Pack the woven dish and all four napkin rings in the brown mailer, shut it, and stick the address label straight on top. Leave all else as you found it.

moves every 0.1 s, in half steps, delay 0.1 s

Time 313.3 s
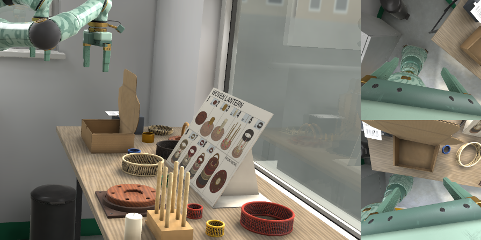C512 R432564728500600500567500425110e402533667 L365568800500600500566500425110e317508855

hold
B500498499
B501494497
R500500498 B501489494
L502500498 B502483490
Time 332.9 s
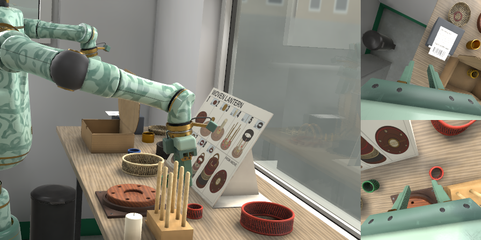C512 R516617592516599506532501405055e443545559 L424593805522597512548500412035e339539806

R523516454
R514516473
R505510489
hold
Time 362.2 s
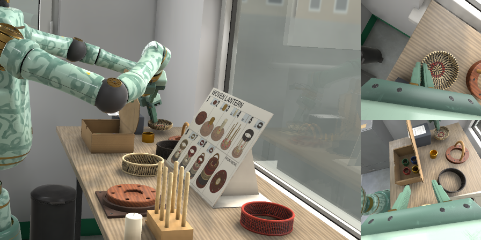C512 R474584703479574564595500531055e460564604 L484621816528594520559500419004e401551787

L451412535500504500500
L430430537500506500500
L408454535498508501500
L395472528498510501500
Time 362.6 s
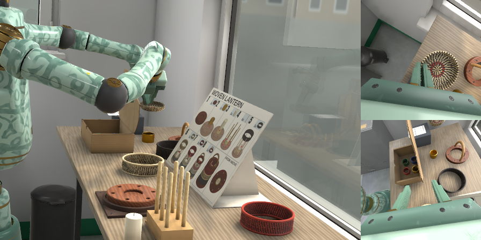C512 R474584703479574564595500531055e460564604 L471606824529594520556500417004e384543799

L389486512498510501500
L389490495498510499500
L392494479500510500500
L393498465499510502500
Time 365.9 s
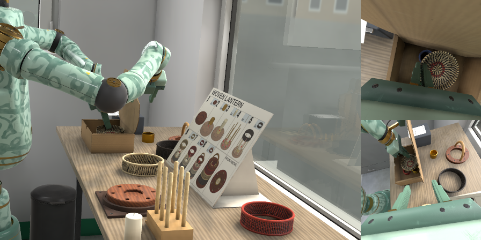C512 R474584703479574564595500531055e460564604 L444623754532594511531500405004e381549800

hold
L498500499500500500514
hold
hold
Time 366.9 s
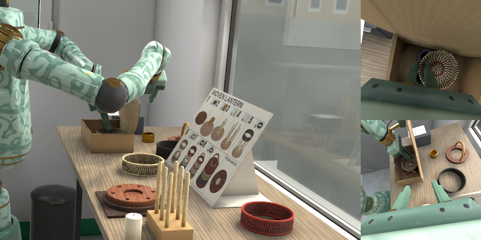C512 R474584703479574564595500531055e460564604 L444620754533594510528500404018e378547801

L493420502498550499500
L495414511496562499500
L499412520497566497500
L505416535497568495500
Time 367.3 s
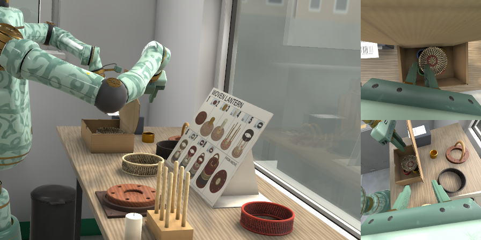C512 R474584703479574564595500531055e460564604 L442603755536593496491499400018e366540805

L510422548497570497500
L511430561497570497500
L509438567499570496500
L508450570499568496500
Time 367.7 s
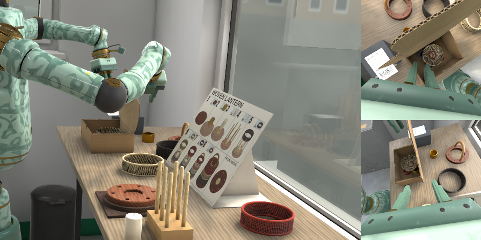C512 R474584703479574564595500531055e460564604 L444587766531592477444498417018e359538806

L508462569499562498500
L511476565499556498500
L514488557499548498500
L514498547499540498500
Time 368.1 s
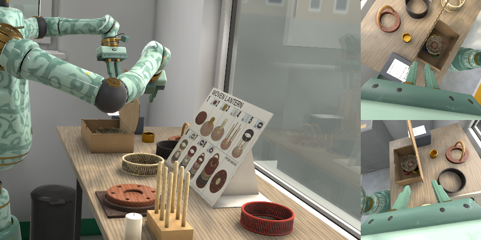C512 R474584703479574564595500531055e460564604 L446580781521591464414499449018e363537806

L513502537501530498500
L510502525501522498500
L506500516501514498500
hold
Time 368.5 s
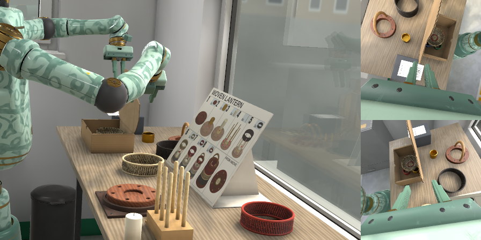C512 R474584703479574564595500531055e460564604 L449580788514590459405500468018e369538805

hold
hold
hold
R501500498 L501500498 B500501500
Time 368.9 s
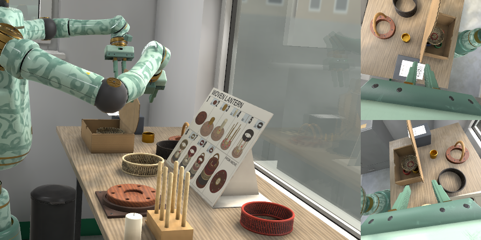C512 R474584703479574564595500531055e460564604 L449580788514590460405500469018e369538805

R503500495 L503500497 B499502500
R506498493 L506500493e509492498 B498503500
R506498491 L506498491 B497504500
R507498489 L509498490 B497506501
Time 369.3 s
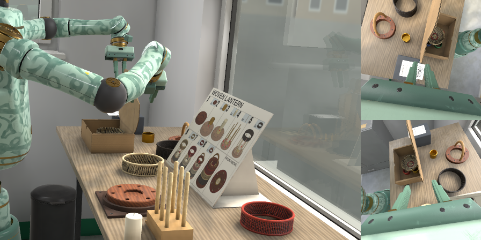C512 R474584703479574564595500531055e459564604 L449580788513591460405500469018e369537805

R509498488 L511498489 B496507501
R512500487 L513500489 B496507500
R514500485 L512498485 B495508500
R515500481 L515498481 B495510501
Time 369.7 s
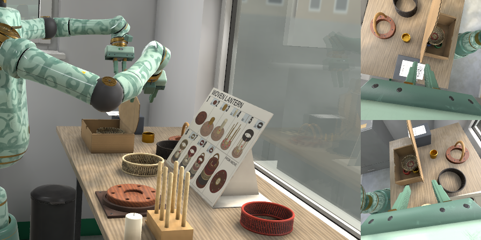C512 R474584703479574564595500531055e457564605 L449580788514590460405500469018e369537807

R515498481 L517500482 B494511501
R517498482 L519500484 B494511501
R520498479 L520498481500502500500 B493512501
R519498476 L521498477 B493512501
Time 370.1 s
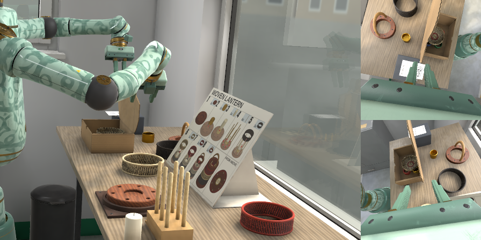C512 R474584703479574564595500531055e453564607 L449580788513590460405500469018e369537809

R521500477 L523500477 B493513501
R521500477 L525498478 B493514501
R523500477 L525498476 B492515501
R523498475 L524500473 B492515501
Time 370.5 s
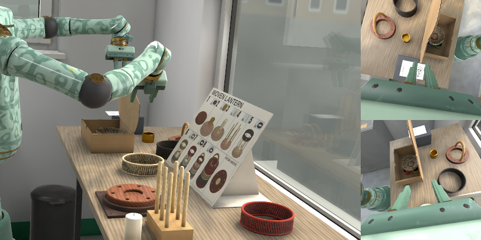C512 R474584703479574564595500532055e448563610 L449580788513590460405500469018e369537812

R522498473500502500500 L523500475 B492514501
R525498472 L526498474 B491514501
R525500472 L526498472 B491515501
R524498473 L523498475 B492516501
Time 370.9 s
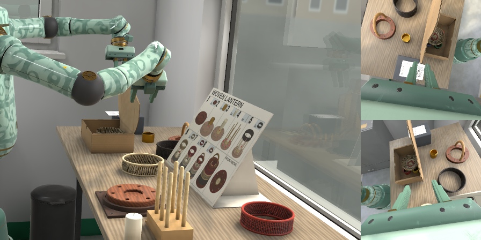C512 R474584703479574564595500531055e442562613 L449580788513591460405500469018e369537813

R524498475 L525500476 B492516501
R526500474 L528500475 B491515501
R524500474 L526500474502502501500 B491515501
R520498472 L522498473 B492514501
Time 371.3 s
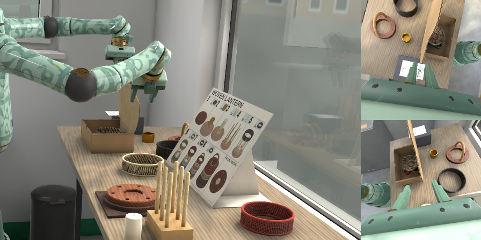C512 R474584703479574564595500531055e437561617 L449580788513591460405500469018e369536815

R521498477 L524498476 B492514501
R523500477 L525500478 B493514501
R521498479 L523500479 B493513501
R519498478500502500500 L521498479e520492483 B493512501
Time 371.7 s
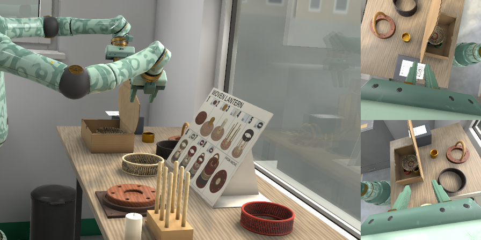C512 R474584703479574564595500532055e433560621 L449580788513591460405500469018e370536816

R519498478 L519498478 B493512501
R516498480 L516498480 B494511501
R515500484 L518500482 B494510501
R515500484 L517498486 B495509501
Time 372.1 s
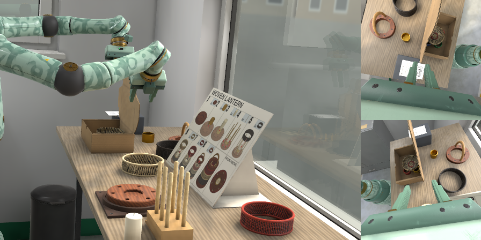C512 R474584703479574564595500531055e429559625 L449580788513591460405500469018e369535816

R513498485 L515498486 B496508501
R510498486 L512498487 B496508500
R509500490 L509500490 B496507500
R507500492 L507498492 B497505500
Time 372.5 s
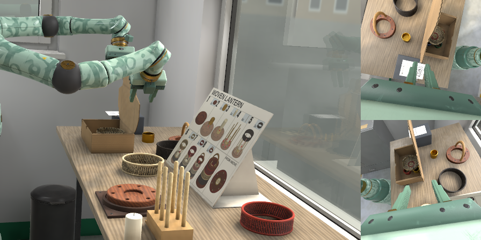C512 R474584703479574564595500531055e427558628 L449580788513591460405500469018e369535816

R504498493 L506498493 B498504501
R506498493 L506498493
R503498497 B499501500
L501500498
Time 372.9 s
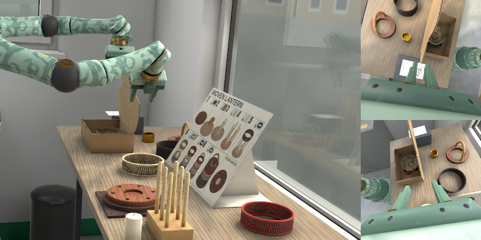C512 R474584703479574564595500531055e426558629 L449580788513591460405500468018e369535815

hold
R498500499
hold
hold
